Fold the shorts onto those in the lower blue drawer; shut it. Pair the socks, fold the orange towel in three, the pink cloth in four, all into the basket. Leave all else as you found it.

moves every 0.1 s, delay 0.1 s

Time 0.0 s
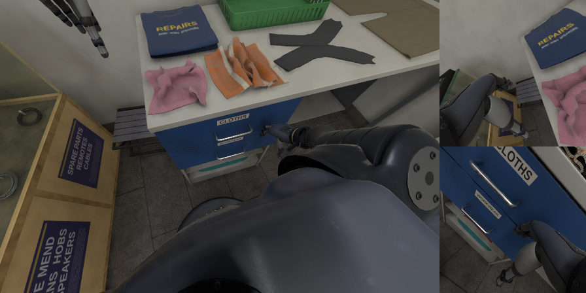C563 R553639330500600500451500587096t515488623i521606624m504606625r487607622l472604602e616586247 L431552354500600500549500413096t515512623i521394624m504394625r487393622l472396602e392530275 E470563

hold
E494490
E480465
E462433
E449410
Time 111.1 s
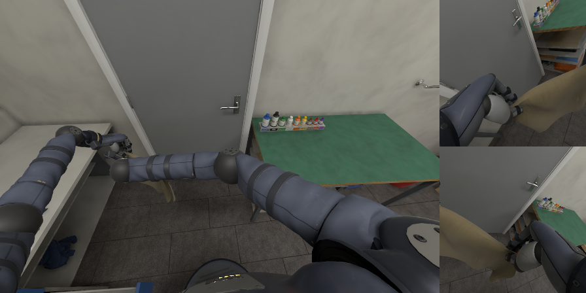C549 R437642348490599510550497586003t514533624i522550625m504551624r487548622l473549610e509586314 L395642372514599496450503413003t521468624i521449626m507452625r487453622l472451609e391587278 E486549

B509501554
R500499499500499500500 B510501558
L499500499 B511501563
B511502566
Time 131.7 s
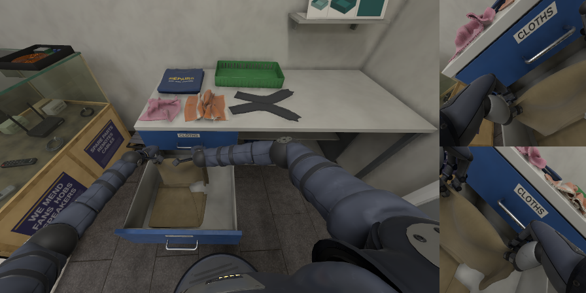C549 R473670377494599511476488596002t519533624i522551626m504549624r488547621l473549610e551590327 L423670378504599513497513401003t520468624i522449626m507451626r487453622l472451609e403606272 E486549

R505517482e503506497 L505518481498499500500
R502517481498500500500 L503516481498500500500
R499515480497500500500 L499516481497500500500
R497514480497500499500 L496515480497500500500
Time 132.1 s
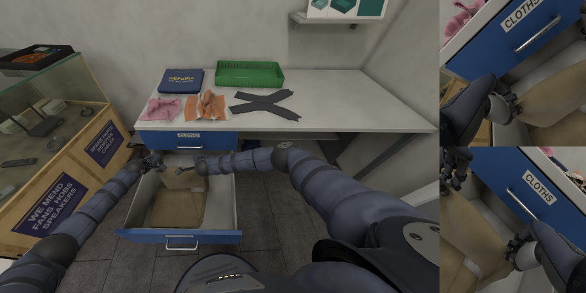C549 R473676370495600508476491597002t519533624i522551626m504549624r488547621l473549610e552593326 L424676371504599510498510401003t520468624i522449626m507451626r487453622l472451609e402610267 E486549

R495515480497500499500 L494514480497500500500
R493514480497500499500 L494514480497500500500
R493514479497500499500 L493514480496500500500
R494514480497500499500 L493514480496500500500
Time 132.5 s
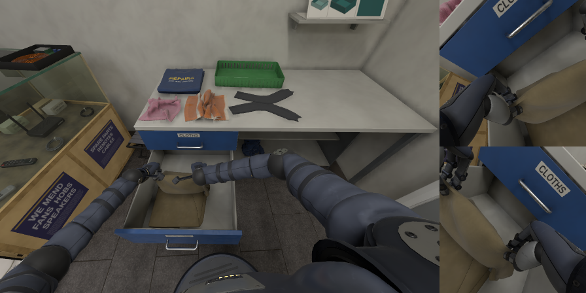C549 R471683361496600504476495597002t519533624i522551626m504549624r488547621l473549610e549598323 L421683362504600505497505400003t520468624i522449626m507451626r487453622l472451609e400611261 E486549

R494514480497500499500e491506494 L493514480497500500500
R493513480497499499500e490505495 L494514480497500500500
R493512481496500499500 L493512482496500500500
R494511483496500499500 L493511483496500500500
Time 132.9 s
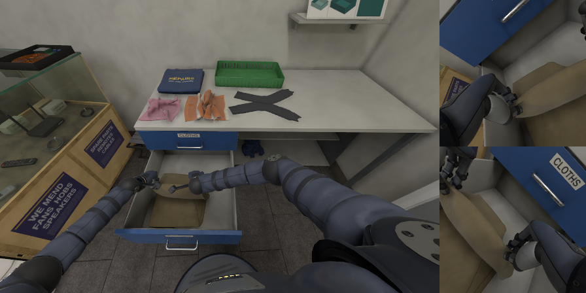C549 R468689352497600498476501597002t519533624i522551626m504549624r488547621l473549610e545601320 L418689353504600499497500400003t520468624i521449626m507451626r487453622l472451609e397612256 E486549

R495508487 L494508487
R497506490499500499500 L496506490498500500500
R498503494 L498503495
hold
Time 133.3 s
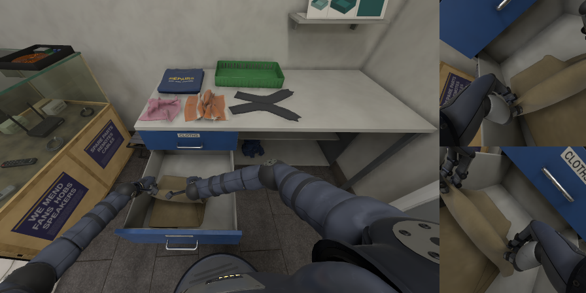C549 R466692347498600496476503597002t519533624i522551626m504549624r488547621l473549610e543603318 L416692348504600496497497400003t520468624i521449626m507451626r487453622l472451609e396612254 E486549

hold
R500500500
hold
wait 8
R500502497499500500500 L500502496
